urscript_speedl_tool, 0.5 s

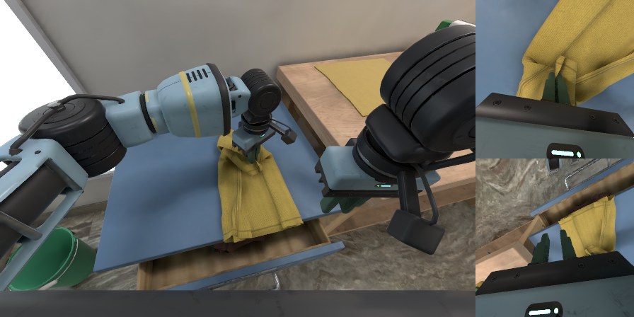R 163 287 128, 0 100 0, -100 0 1, 22. L 43 417 329, 0 100 -1, -74 0 -67, 3. Base. Head 0 52. Camera 569, 0 79 62, 100 0 0

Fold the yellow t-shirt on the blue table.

speedl(in_tool([0.000, 0.000, 0.000, 0.00, 0.00, 0.00]), a=5) # right
rq_move(204) # right
speedl(in_tool([-0.012, 0.001, -0.030, 0.00, 0.00, 0.11]), a=5) # left
rq_move(255) # left
set_base([0.000, 0.000, 0.000])
set_head([0.00, 0.00])
